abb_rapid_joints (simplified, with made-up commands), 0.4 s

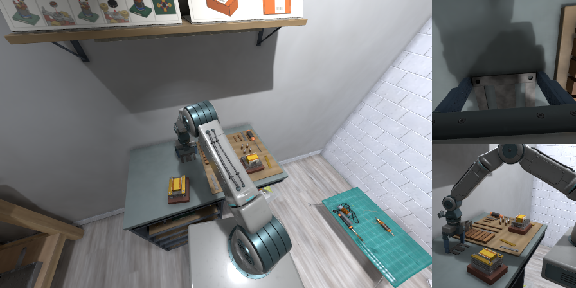R joints -21 56 0 81 1 43 13, 620 220 12, 0 1 -100, 14 -99 -1, 101. Torso joints 587. Base. Camera 2 137 748, 67 -11 -73, -17 -99 0
MoveAbsJ [-21.5,56.2,-0.2,81.2,0.8,42.5,12.6], v10, fine, tool0;
g_MoveTo 100.9;
Set_torso [587.5];
Set_base [0.0,0.0,0.0];

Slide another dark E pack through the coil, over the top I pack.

MoveAbsJ [-21.8,54.1,-0.2,86.1,0.9,39.8,12.9], v50, fine, tool0;
